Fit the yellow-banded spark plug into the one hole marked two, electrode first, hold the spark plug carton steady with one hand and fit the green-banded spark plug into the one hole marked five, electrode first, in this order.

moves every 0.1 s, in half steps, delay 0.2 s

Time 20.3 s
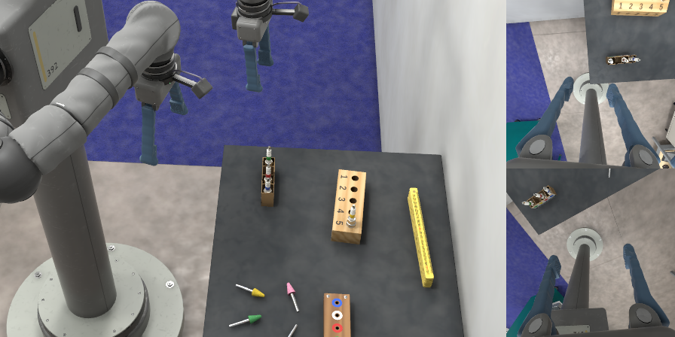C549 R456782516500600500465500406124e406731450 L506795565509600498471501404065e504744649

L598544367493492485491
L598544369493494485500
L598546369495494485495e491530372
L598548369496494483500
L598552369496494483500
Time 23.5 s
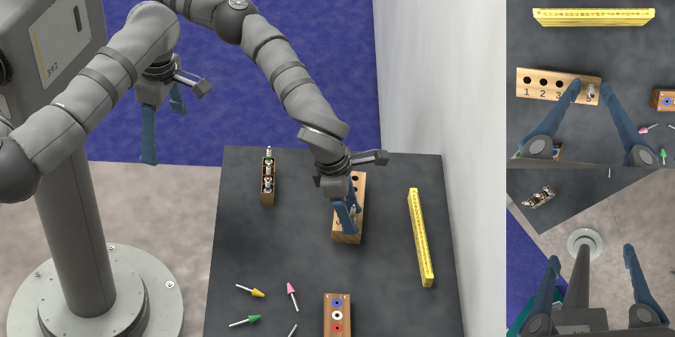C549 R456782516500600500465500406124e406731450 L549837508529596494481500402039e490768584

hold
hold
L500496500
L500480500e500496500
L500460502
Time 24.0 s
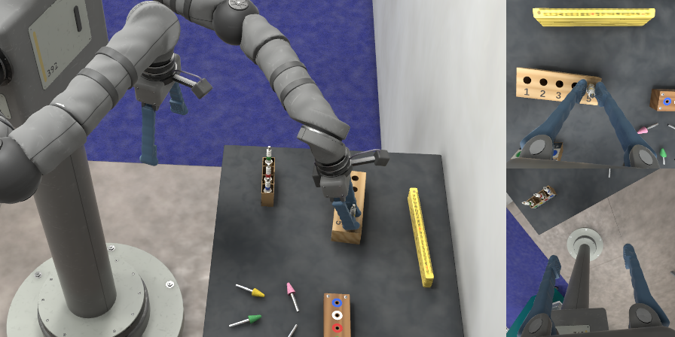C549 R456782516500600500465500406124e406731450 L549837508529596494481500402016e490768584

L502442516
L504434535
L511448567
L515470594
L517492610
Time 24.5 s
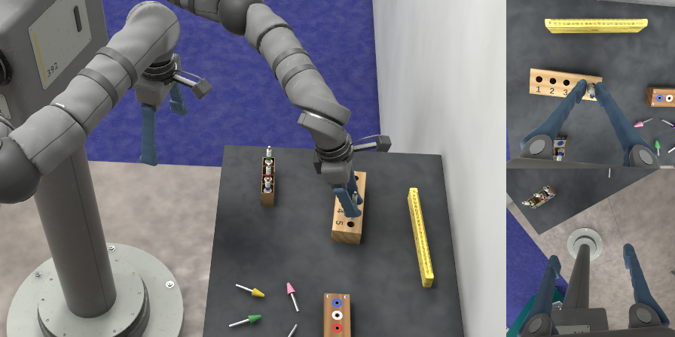C549 R456782516500600500465500406124e406731450 L550827512530595494481500402016e495763592

L515506608
L510520581e526516581
L507530549
L502528522
hold
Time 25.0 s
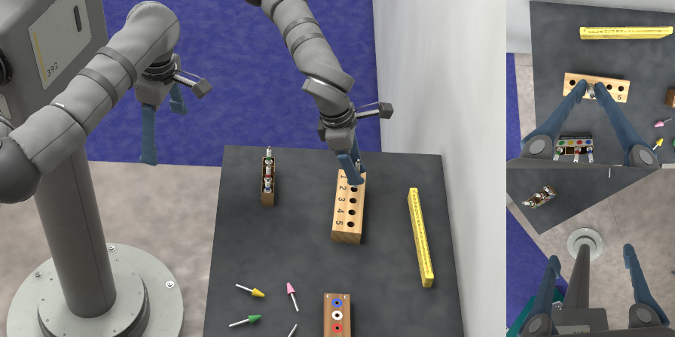C549 R456782516500600500465500406124e406731450 L553827530529595494481499402016e502763610

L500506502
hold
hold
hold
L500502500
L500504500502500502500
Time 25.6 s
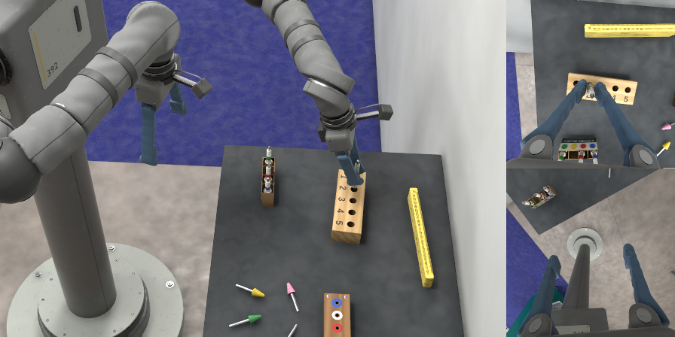C549 R456782516500600500465500406124e406731450 L553830531529596494481500402016e503765613

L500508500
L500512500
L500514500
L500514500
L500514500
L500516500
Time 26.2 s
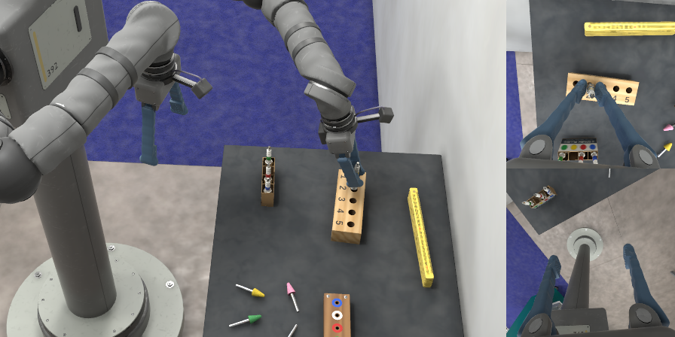C549 R456782516500600500465500406124e406731450 L553832531528596495481500402011e502766612

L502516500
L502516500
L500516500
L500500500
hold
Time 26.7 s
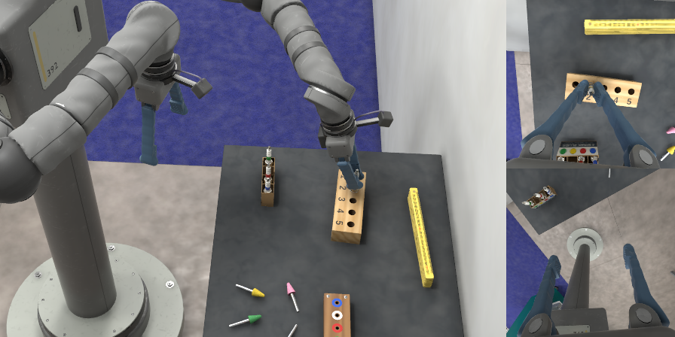C549 R456782516500600500465500406124e406731450 L553834531528596495481500402009e502767611

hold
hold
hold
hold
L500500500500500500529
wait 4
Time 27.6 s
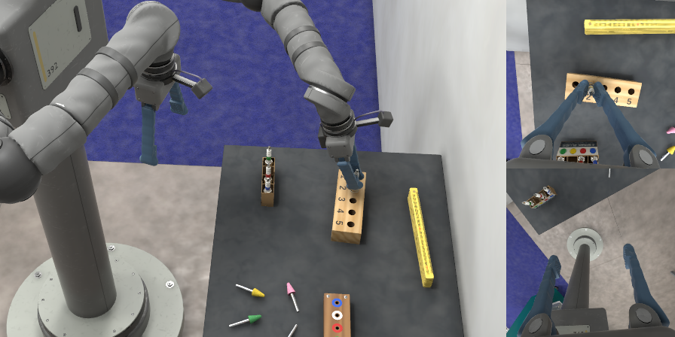C549 R456782516500600500465500406124e406731450 L553834531528596495481500402009e502767611

hold
hold
hold
R506506501504504502494 L500492500
R516518502511512507500 L500480500
R530532503521520514485 L500464500
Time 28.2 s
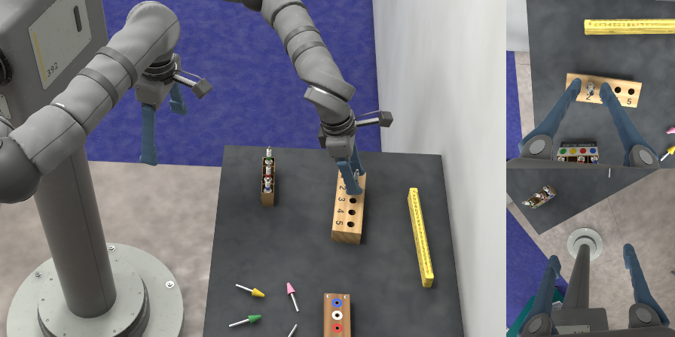C549 R456782516500600500465500406124e406731450 L553834531528596495481500402038e502767612

R542544502528526519500 L500446500
R550554503536532524489 L498432500
R558562504542538526500 L494418501
R564568505545542529490 L479420508500504500500
R568570505545544529500 L456434520498508500500
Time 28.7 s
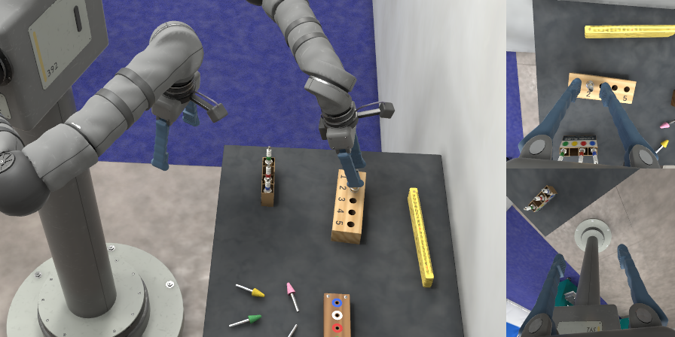C549 R462788516491599515453509412098e409739450 L553827531528596495481500402038e503762612

R570572507545546531490 L432458531496512500500e513484572
R570572507547546531500 L416478540496514500500e514500584
R572572505547546531490 L407494543496516500500
R572574503547546529500 L403502544496516502500
R572572505547546529492 L401508546494516501500
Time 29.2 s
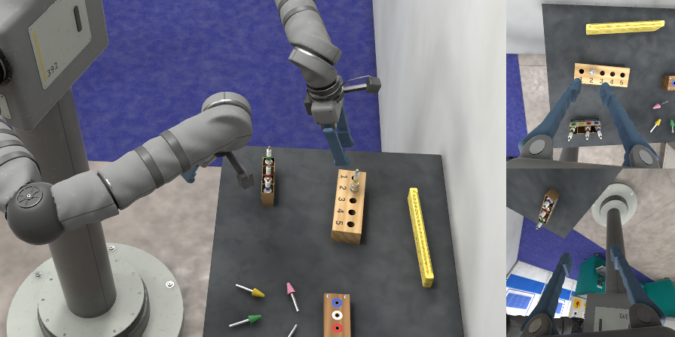C549 R477803517481583552423520439073e414762451 L542814536529595491475499403038e505756625

R572574505547546529500 L401510546494516501500
R574576504547546531496 L401516544496516502500
R574580504545546531500 L405520543496516502500
R572580501545544529500 L414524539496514502500
R568580503544542527500 L426524535496512502500e496524544
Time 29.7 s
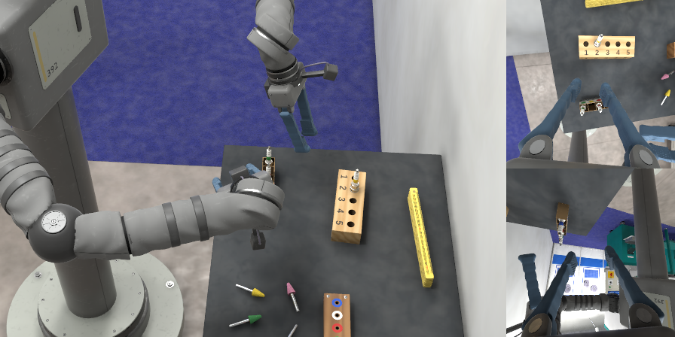C549 R492818518486557581405516473056e418781457 L522816545528595484464495407038e506758640

R560572502538538524500 L439524528498510502500e497524532
R548558501528530519500 L454520519
R534540501519522512500 L468514515500504500500
hold
R510510501504506502500
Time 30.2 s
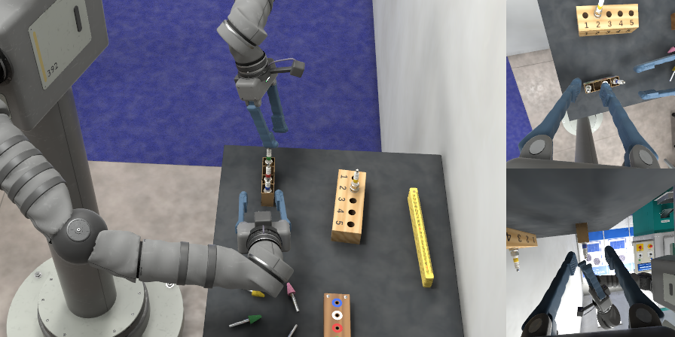C549 R504832518501532595400502501056e422794468 L509820551527594480457493410038e505762647

hold
hold
hold
R500510516 L500508500
R501522534 L500518498498500500500
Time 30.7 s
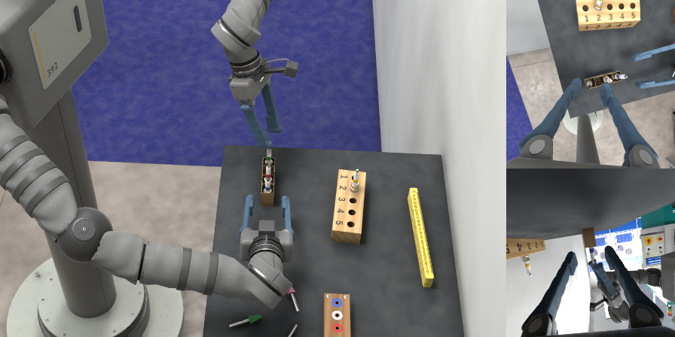C549 R506834519504529596400500505056e423795469 L507821552527594480457493410038e505762647

R501534552 L500530498
R502540561 L500538498
R502538559 L500542498
R503534551 L500544498
R503522532 L500542496
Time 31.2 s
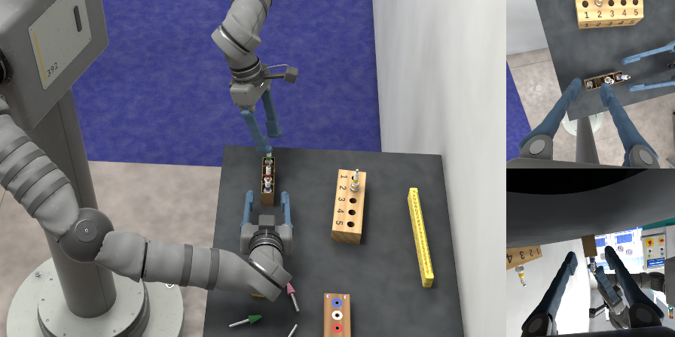C549 R506840527504529596400500505056e423799471 L507826552527594479457493410038e505765648

R502512518500500500466 L500540496
L498534496
L500526498
L500518498
hold
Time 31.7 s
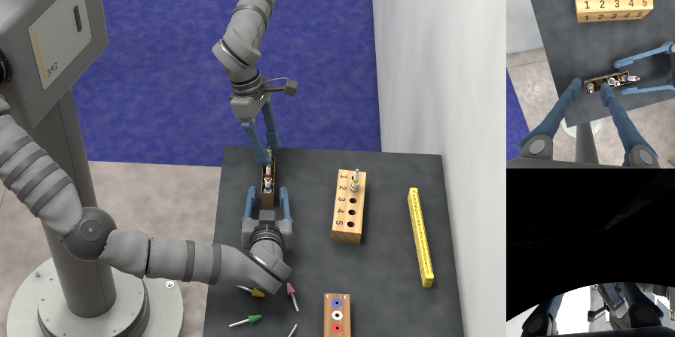C549 R506843532504529596400500505026e423802474 L507834551527594479457493410038e504770647

hold
hold
hold
hold
hold
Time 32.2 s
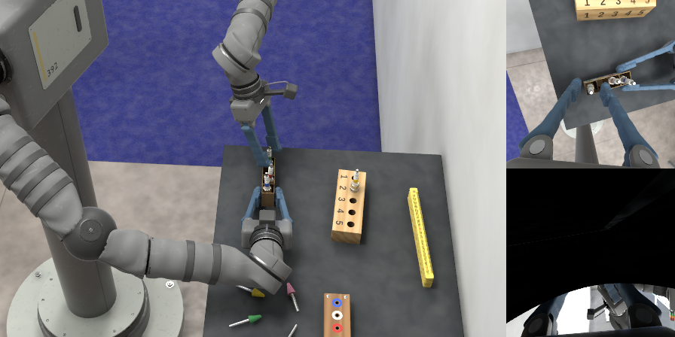C549 R506843532504529596400500505026e423802474 L508835551527594479457492410038e504771647

L500500500500500500462
hold
hold
hold
hold
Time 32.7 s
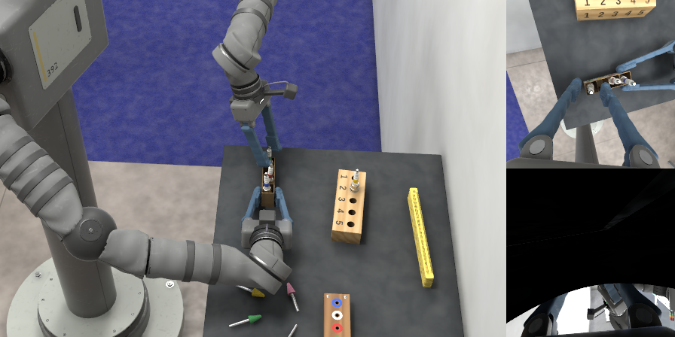C549 R506843532504529596400500505026e423802474 L508835551527594479457492410027e504771647

hold
L500488500
L498468498
L500440496
L500416496e504460498
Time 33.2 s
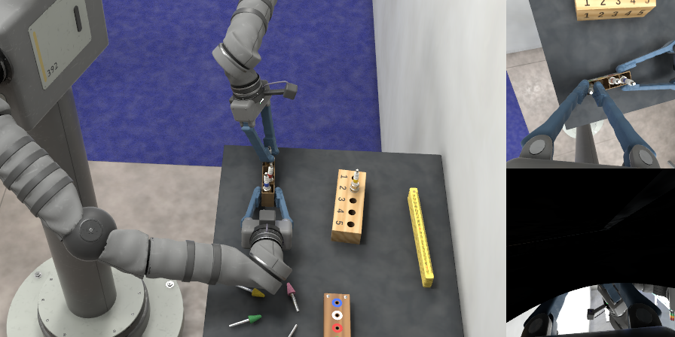C549 R506843532504529596400500505026e423802474 L508834551527594479457492410008e504770647

L516414482e506456483
L541430456502500500500e506462456
L570456427504500500500e508470426
L590480407506500501500e504480404
L599494398506500501500e499488391
